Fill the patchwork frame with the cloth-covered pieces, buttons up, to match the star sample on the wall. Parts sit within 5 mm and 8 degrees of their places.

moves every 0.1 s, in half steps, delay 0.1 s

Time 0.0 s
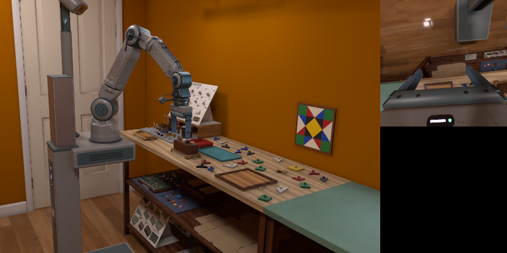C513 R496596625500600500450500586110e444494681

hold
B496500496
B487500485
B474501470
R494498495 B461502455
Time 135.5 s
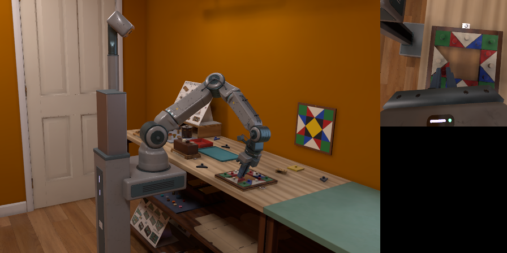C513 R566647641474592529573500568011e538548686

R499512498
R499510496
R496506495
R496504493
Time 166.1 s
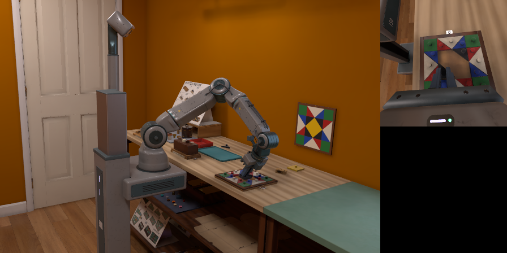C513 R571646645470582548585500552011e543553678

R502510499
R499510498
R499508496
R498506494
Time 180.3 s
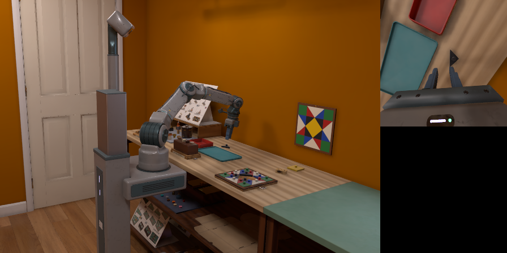C513 R567640791486599506546501589028e501566744

R501524525
R502516508
hold
hold
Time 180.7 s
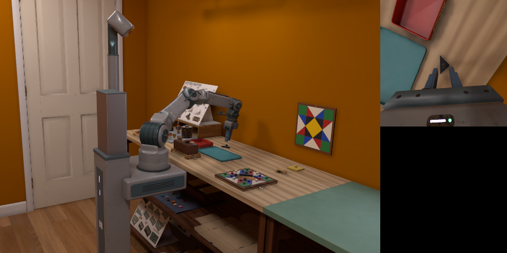C513 R568645798486599506546501589028e504573746

hold
hold
R498510501
R496522501
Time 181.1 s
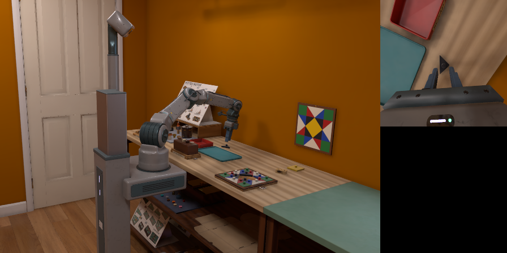C513 R568645798487599507546500589028e504573746

R495528504
R497526503
R498520501
R498514501
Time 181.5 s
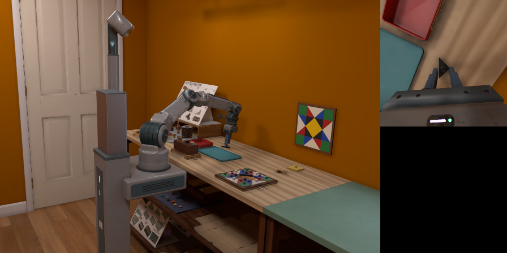C513 R567650799486599507546500589028e503574747

hold
R500502500
R499500498500500500472
hold
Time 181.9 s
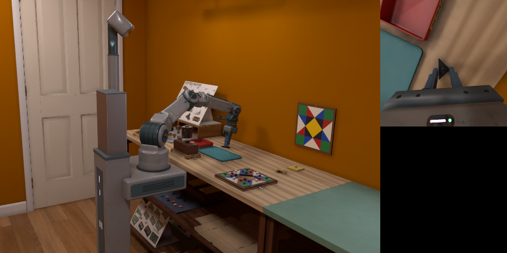C513 R567652799486599507546500589026e503575747

R500500500
hold
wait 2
R500488500
R501476498
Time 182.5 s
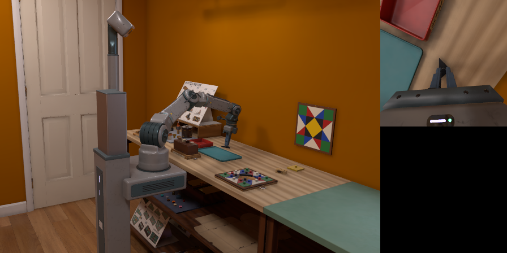C513 R567652799486599507546500589011e503575747

R501466483500502500500
R503462463500504500500
R508460437500510500500e475448487
R511464413500518500500e472442483
